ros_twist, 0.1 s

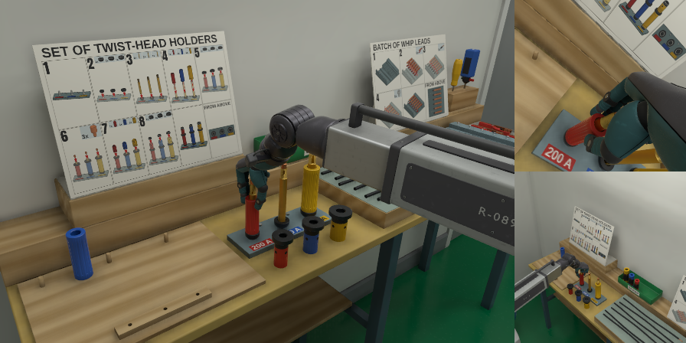R 738 3 112, -1 0 -100, 99 -14 -1, 24, tips 14 23 122, 24 61 123, 5 62 123, -8 29 64, -17 31 57. Base. Camera 145 581 572, 64 -64 -43, -71 -71 1

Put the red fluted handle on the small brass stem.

twist: {linear: {x: 0.000, y: -0.004, z: 0.004}, angular: {x: 0.00, y: 0.00, z: 0.00}}
gripper: {position: 0.018}
thumb: {thumb_x: -0.015, thumb_y: -0.149, thumb_z: 0.044}
index: {index_x: 0.008, index_y: 0.062, index_z: 0.015}
middle: {middle_x: 0.003, middle_y: 0.085, middle_z: 0.032}
ring: {ring_x: 0.000, ring_y: 0.000, ring_z: 0.000}
little: {little_x: 0.000, little_y: 0.000, little_z: 0.000}
cmd_vel: {linear: {x: 0.000, y: 0.000}, angular: {z: 0.00}}
